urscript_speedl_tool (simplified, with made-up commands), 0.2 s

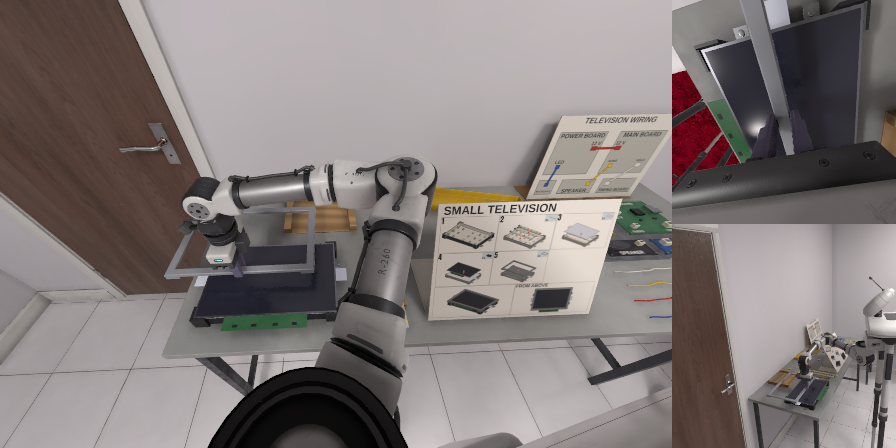R -243 525 357, 1 100 -2, -4 2 100, 19. Base. Camera 626, 0 72 70, 100 0 0

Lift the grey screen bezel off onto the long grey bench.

speedl(in_tool([0.160, 0.228, 0.027, -0.01, -0.01, 0.00]), a=5)
rq_move(255)
set_base([0.000, 0.000, 0.00])
